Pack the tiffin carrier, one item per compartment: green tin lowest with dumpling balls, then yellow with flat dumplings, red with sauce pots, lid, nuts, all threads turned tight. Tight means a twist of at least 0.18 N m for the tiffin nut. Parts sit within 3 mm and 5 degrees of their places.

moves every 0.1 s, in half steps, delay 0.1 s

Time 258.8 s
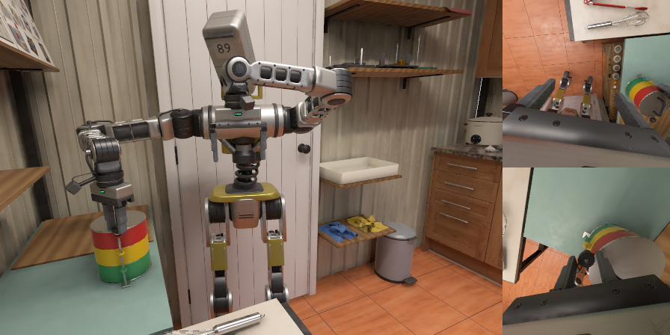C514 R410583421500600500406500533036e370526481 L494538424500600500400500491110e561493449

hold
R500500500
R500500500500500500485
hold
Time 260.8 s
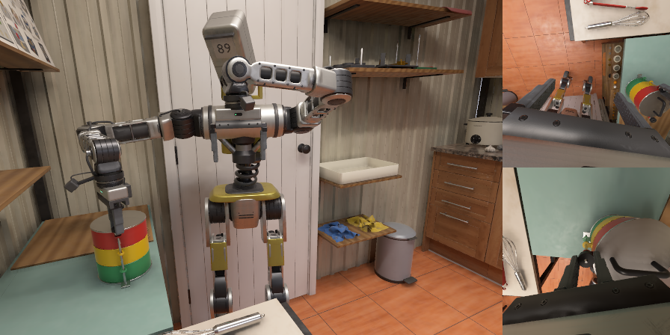C514 R410584422500600500441500581027e370527481 L494538424500600500400500491110e561493449

R500500500500554500500
R500500500500556500500e501496498
R500500500500556500500
R500500500500552500500
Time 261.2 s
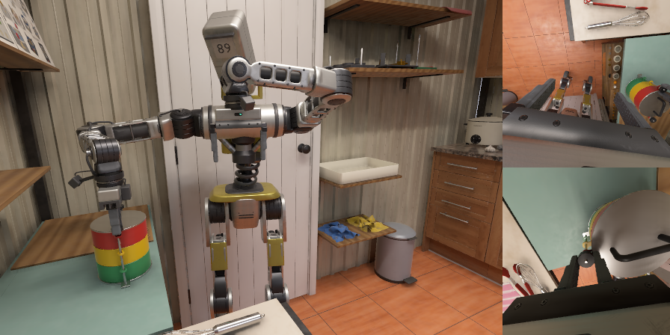C514 R410584422500600500478500597027e370526481 L494538424500600500400500491110e562493449

R499500502500534500500
hold
hold
R499500502500504500514
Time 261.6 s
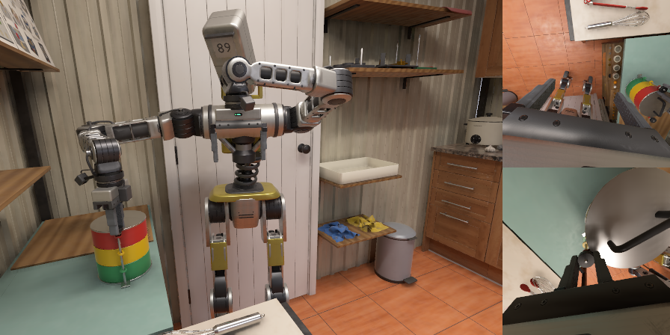C514 R411584421500600500496500600027e370526481 L494538424500600500400500491110e562493449

hold
hold
hold
hold
hold
